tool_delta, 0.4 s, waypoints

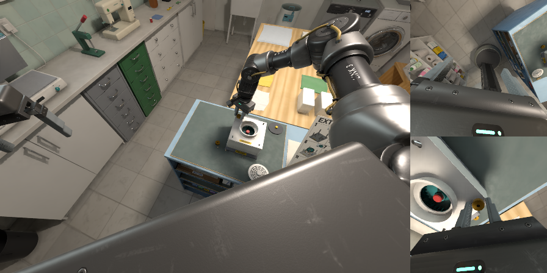R 187 624 526, 0 100 0, -66 0 75, 32. L -386 288 175, 0 100 0, 94 0 34, 110. Base. Head -20 58. Camera 741, 0 85 53, 100 0 0

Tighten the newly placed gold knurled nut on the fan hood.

R501500499500500568468 L500500500 B500500499 E501500
